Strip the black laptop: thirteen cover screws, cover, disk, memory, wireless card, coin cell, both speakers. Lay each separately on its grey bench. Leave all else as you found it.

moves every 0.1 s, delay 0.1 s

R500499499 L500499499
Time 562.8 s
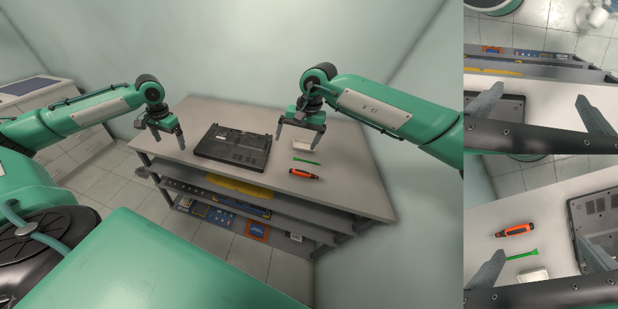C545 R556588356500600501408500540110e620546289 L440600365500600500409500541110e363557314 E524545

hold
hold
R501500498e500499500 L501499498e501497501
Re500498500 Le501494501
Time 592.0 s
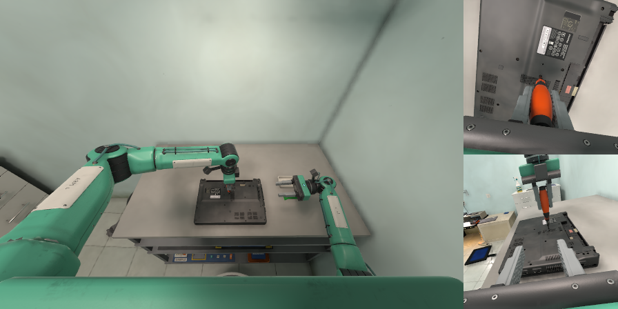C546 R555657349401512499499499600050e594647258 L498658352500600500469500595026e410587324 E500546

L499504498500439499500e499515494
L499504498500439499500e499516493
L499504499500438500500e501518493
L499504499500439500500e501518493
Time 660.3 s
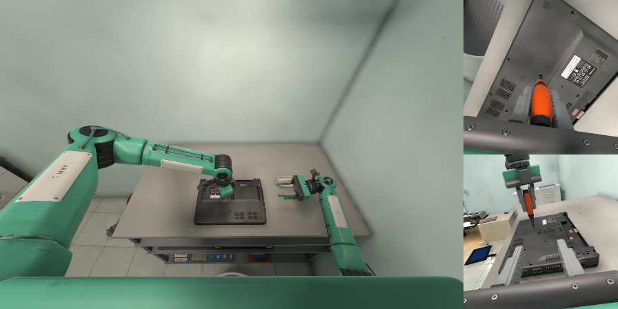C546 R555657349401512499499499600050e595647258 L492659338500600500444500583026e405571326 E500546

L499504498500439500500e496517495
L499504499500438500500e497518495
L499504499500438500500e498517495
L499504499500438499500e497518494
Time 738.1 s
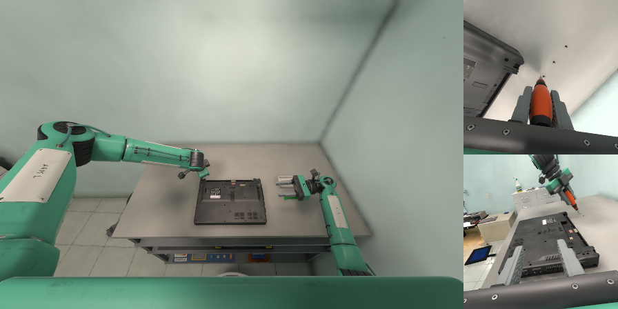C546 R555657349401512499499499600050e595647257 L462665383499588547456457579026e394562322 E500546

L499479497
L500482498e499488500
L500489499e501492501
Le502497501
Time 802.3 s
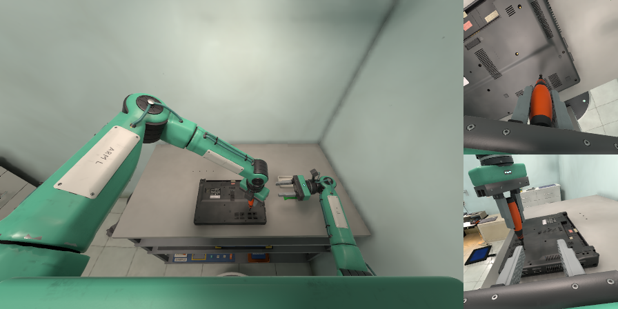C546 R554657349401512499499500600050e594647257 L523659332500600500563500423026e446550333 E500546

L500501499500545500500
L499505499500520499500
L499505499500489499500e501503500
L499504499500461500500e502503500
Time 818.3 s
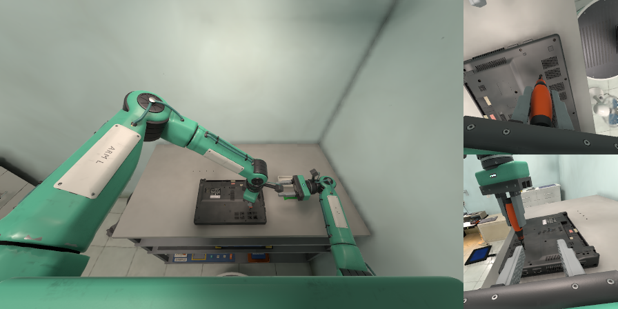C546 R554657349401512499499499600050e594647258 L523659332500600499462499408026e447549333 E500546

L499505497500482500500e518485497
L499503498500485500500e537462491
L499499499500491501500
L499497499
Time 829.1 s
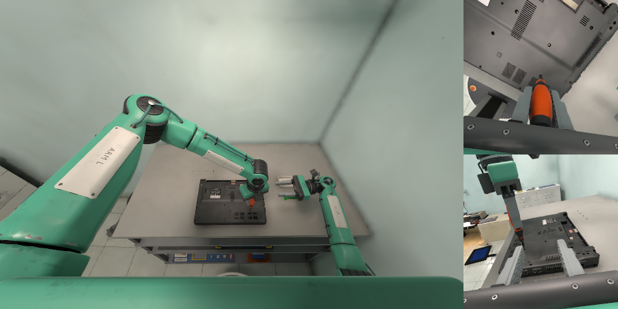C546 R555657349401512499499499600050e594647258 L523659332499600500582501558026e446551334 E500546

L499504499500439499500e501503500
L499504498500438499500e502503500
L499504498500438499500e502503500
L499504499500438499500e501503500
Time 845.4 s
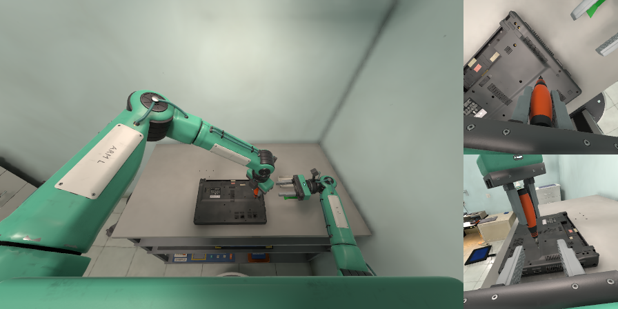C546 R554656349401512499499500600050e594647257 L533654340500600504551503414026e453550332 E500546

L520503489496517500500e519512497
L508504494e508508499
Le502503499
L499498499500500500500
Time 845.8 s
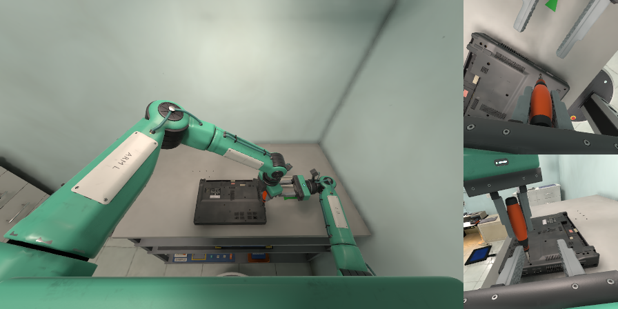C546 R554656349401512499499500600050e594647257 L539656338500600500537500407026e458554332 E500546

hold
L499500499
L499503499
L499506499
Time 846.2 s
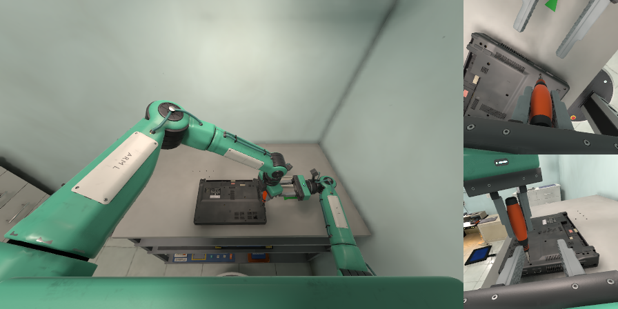C546 R554656349401512499499499600050e594647257 L539657338500600500537500407026e458555332 E500546

L499505499
L499503499
L499503499
L499504499500496500500e498510500
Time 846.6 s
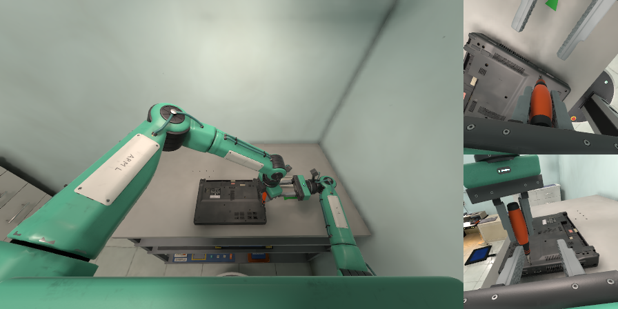C546 R554656349401512499499499600050e594647257 L539659338500600500537500407026e459556331 E500546

L498504499500476500500e494516500
Re499498503 L498504499500453500500
L498504499500441500500
L499504499500439500500e501506500
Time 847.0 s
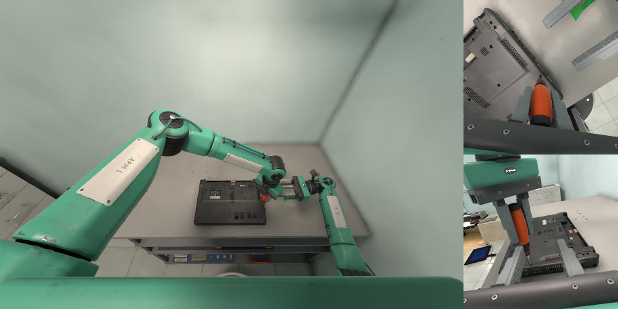C546 R554657349401512499499500600050e594647258 L539659338500600500581500442026e457560332 E500546

L499504499500439500500e502501499
Re500498502 L499504498500439500500e503502499
L498504498500440500500e501503500
Re501503501 L498504498500439500500e501503500
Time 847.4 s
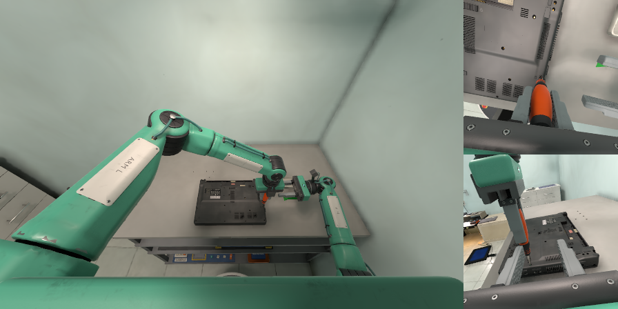C546 R554656349401512499499500600050e594647258 L539659338500600500596500527026e457559332 E500546

L499504498500439500500e503501499
L499504498500439500500e504501499
L499504498500439500500e502502499
Re500503502 L499504498500439499500e501503500
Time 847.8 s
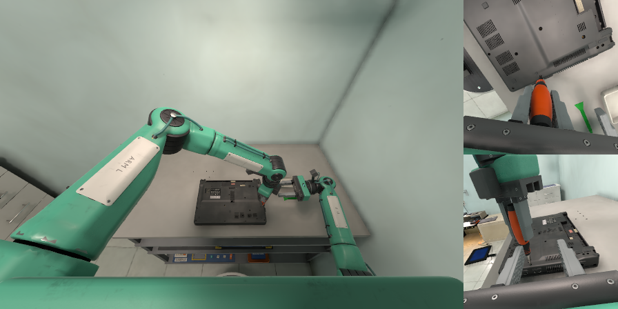C546 R554658349401512499499499600050e594647258 L539660338499600500539500592026e458559332 E500546

L499504498500439499500e501503500
L499504499499439499500e501503500
L499504499499439499500e502502500
Re500499502 L499504498500439500500e503501499
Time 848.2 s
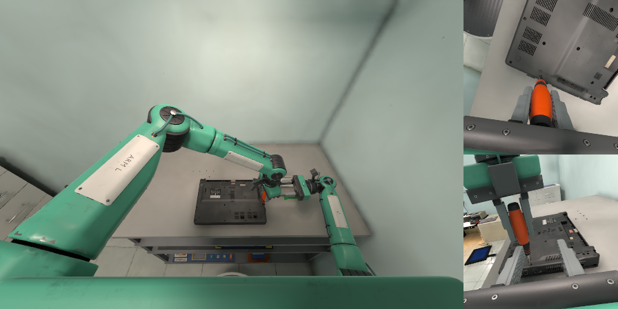C546 R555656349401512499499499600050e595647258 L539658338500600499452500588026e459556332 E500546

L499504498500439500500e504499499
L499505498500439499500e496511500
L499505498500439499500e493517501
L498505499500438499500e496512501
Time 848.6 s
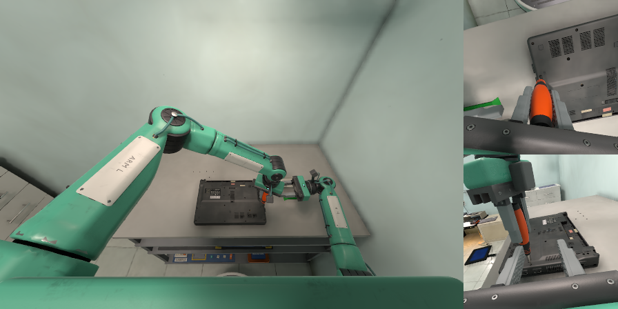C546 R554657349401512499499499600050e594647258 L539660338499600500402499518026e458559332 E500546

Re500501502 L499505499500439499500e500505500
L499505499500439500500e502503499
L499505499500439500500e504501499
L498505499501442500500
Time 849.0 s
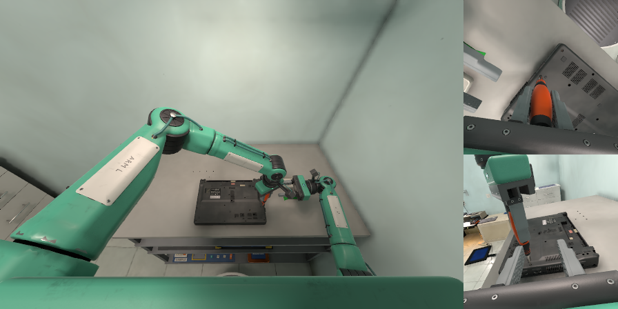C546 R554657349401512499499499600050e594647258 L539660338500600500425499434026e458559332 E500546

L498505499501457500500
L498505499500473500500
L498505499500480500500
L498505499500482500500e503501499
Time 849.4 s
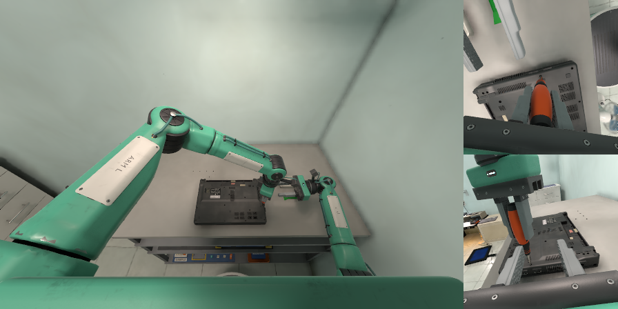C546 R554657349401512499499499600050e594647258 L539659338500600500464500407026e458558332 E500546

Re500501502 L498505499500482500500e504500499
L499505497500483500500e513487498
L499505497500484500500e533462491
L499504499500490500500e532465490
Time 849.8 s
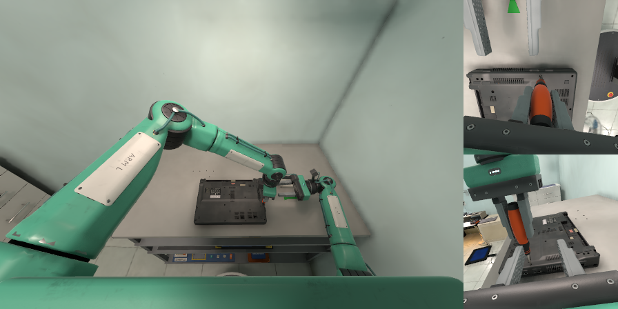C546 R555656349401512499499500600050e595647258 L539659338500600500488500401026e465548330 E500546

Le517486494
hold
hold
L498501499e497507502
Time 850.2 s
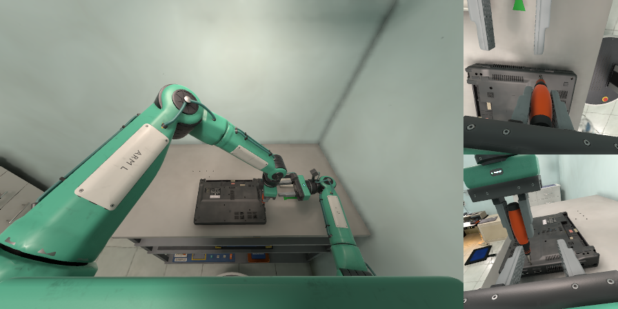C546 R554657349401512499499499600050e594647258 L539659338500600499491499400026e468544329 E500546

L499498499500504500500e491512504
L500498498500524500500e479529508
L499498498500547500500e475536509
L497499499501558500500
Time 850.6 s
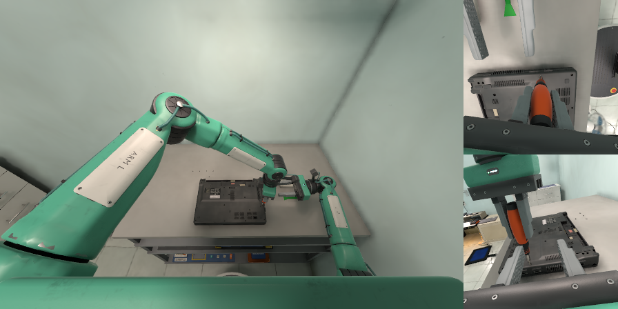C546 R554656349401512499499500600050e594647257 L539659338500600499457499410026e460553331 E500546

L498498499501559500500
L500498499500560500500e499505500
Re500497503 L500499499499560500500
L499500499500560500500
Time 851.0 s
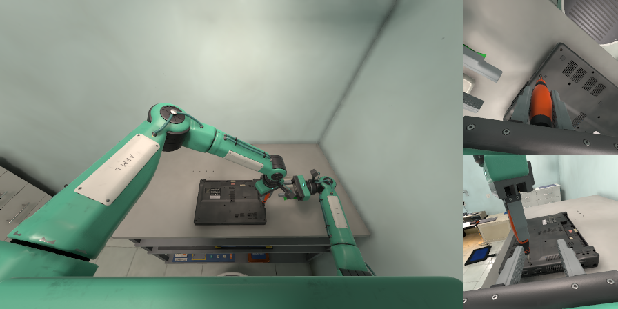C546 R554657349401512499499499600050e594647257 L539660338500600500403500477026e458557332 E500546

L498500499500560500500e498506500
Re500499503 L499497500500560500500
L500499499500560500500e499505500
L499500498500560500500e501504500
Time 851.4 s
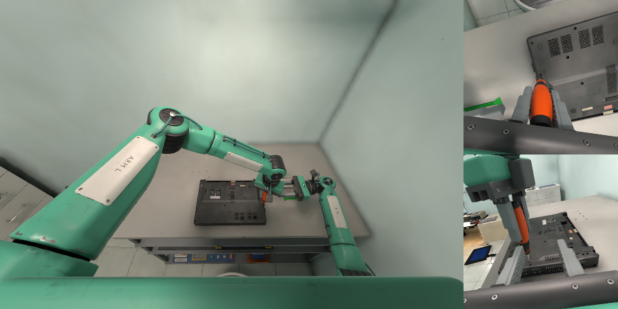C546 R554657349401512499499500600050e594647257 L539659338500600500421500561026e458558332 E500546

L499498499500560500500
L499499499500560500500e498505500
L499500499500560500500e500505500
L499499499500561500500
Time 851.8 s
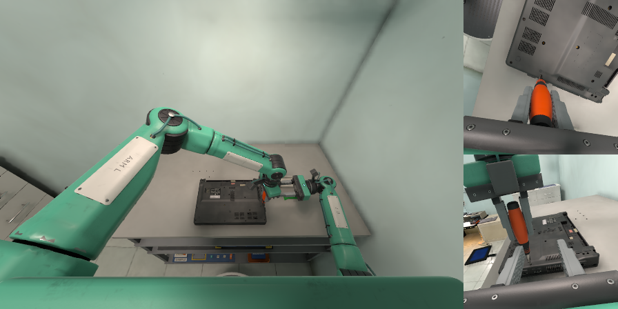C546 R554656349401512499499500600050e594647257 L539658338500600500499500600026e457559332 E500546

L499499499500560500500e500503500
Re500496503 L499499499500560500500
L500499499500559500500
L499499499500560499500e499503500
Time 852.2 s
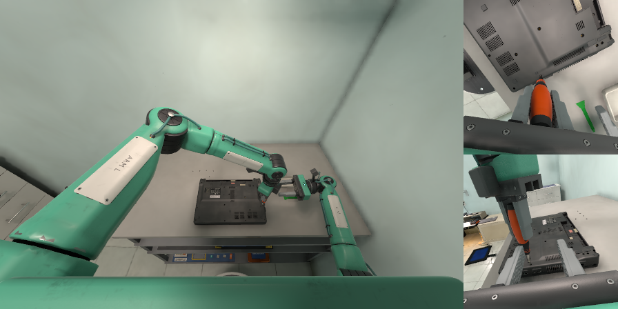C546 R554656349401512499499499600050e594647257 L539659338499600499577501564026e457560332 E500546

L499499498500560499500
L499498499500560500500e500503500
L499499499500560500500e501502500
Re499498502 L499499499500560499500
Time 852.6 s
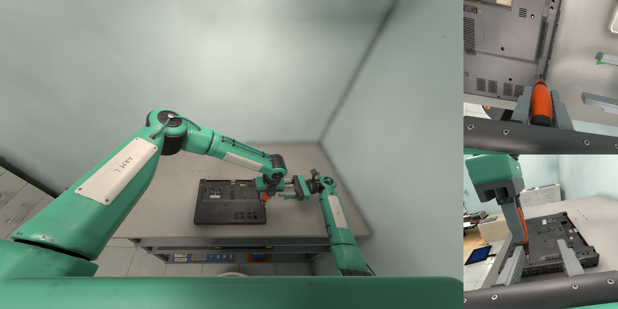C546 R554656349401512499499500600050e594647257 L539658338499600499598500480026e457560332 E500546

L499499499500561499500
L499499499501561500500
L499500499501556500500e501504500
Re500499502 L499502499500535500500
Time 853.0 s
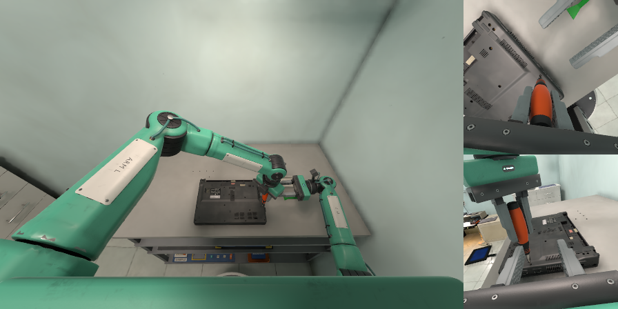C546 R554656349401512499499500600050e594647257 L539658338500600500547500412026e456561332 E500546

L499505499500509500500
L499504499500477500500
L499504499500453499500e501506500
L499504499500441499500e501505500
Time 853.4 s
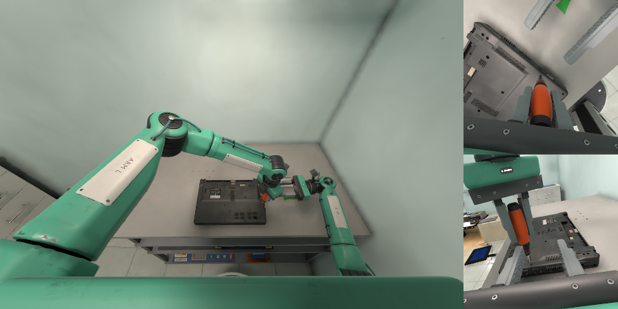C546 R554657349401512499499499600050e594647258 L539659338500600500566500425026e457561332 E500546

L499504499500438500500e502503499
L499504499500439500500e502502499
L499504499500439500500e501503499
Re500503502 L499504499500438499500e501504500
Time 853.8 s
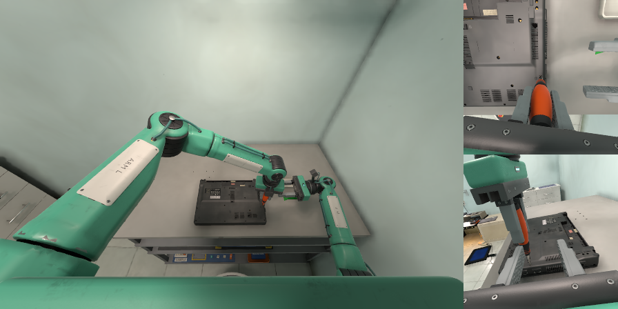C546 R554658349401512499499499600050e594647258 L539660338499600500600501504026e457562332 E500546

L499504498500438499500e501504500
L499504498500438500500e501505500
Re501500502 L499504498500439500500e501503499
L499504498500439499500e500503500
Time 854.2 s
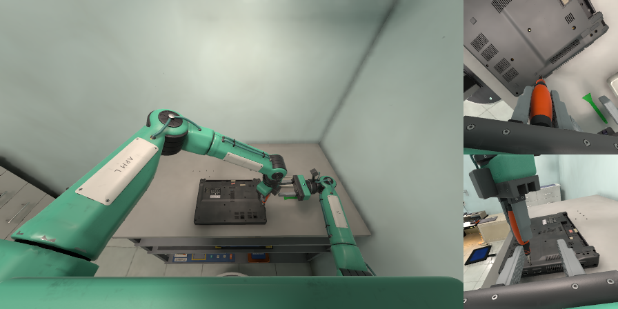C546 R554656349401512499499500600050e594647258 L539658338499600500559500581026e457560332 E500546

L499505498500438499500e501503499
Re499498502 L499504498499438499500e501503499
L499504499499439499500e502504500
L500504498500438499500e501505500
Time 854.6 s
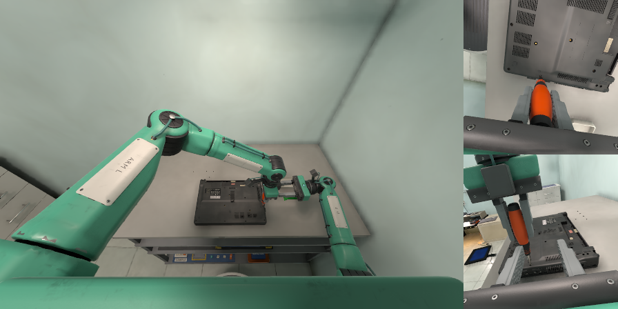C546 R554657349401512499499500600050e594647258 L539659338500600500474500596026e457559332 E500546

L500504498500438499500e502504500
Re500497502 L500504498500438499500e502502499
L500504499500438499500e502501499
L500505499500439499500e501501499
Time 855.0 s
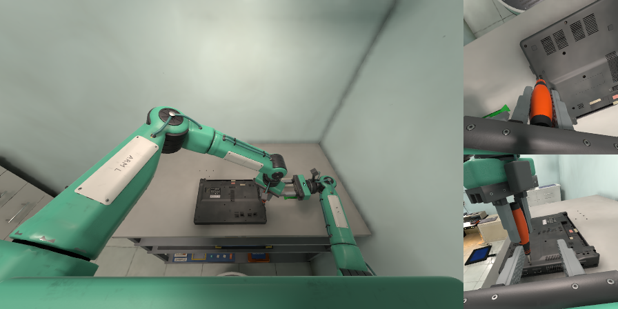C546 R555657349401512499499499600050e594647258 L539660338499600500408499539026e458559332 E500546

Re500502502 L499505499500439499500e501503500
L499504499500439499500e500502500
L499504499500439499500e501502500
L499505499501438499500e501502500
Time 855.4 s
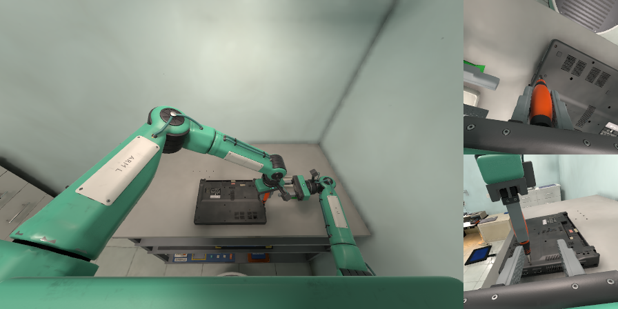C546 R554657349401512499499499600050e594647258 L539659338499600499411499454026e458558332 E500546

Re500501502 L499504499501440500500e502503500
L499504499500455500500e503502499
Re499497502 L499505499500471499500
L499505499501478499500
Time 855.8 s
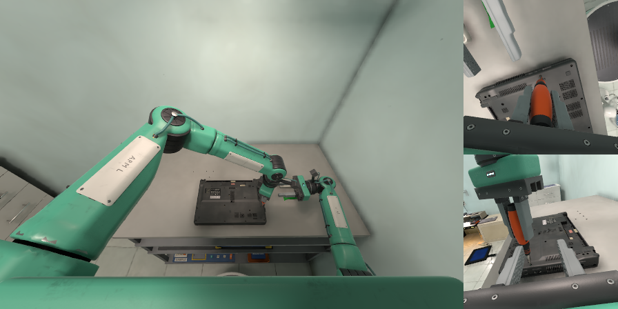C546 R554658349401512499499499600050e594647258 L539660338499600499458499409026e459558332 E500546

L499505499501479499500
L499505499500480500500e504498499
Re499500502 L500505497499481500500e527468493
L500504499500485500500e534461490
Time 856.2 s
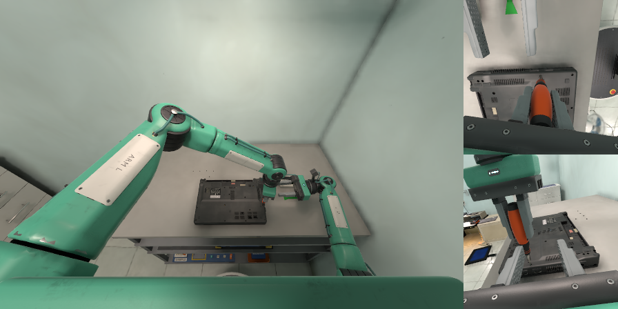C546 R555657349401512499499500600050e595647258 L539659338500600499485499401026e463551331 E500546

Le520481493
L499504499
hold
hold
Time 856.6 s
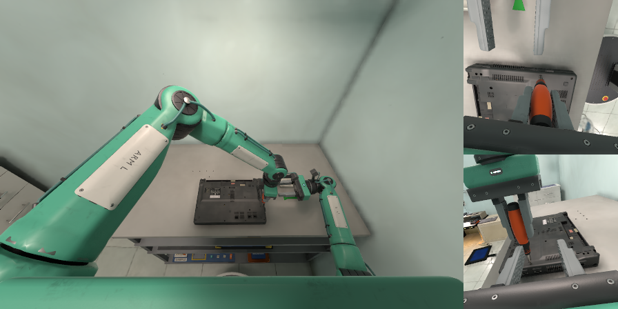C546 R554657349401512499499499600050e594647258 L539659338499600500491499400026e468545329 E500546

L499502499
L499499499e496506502
L499498498500517499500e482522507
Re501499502 L499498498500541499500e473537509
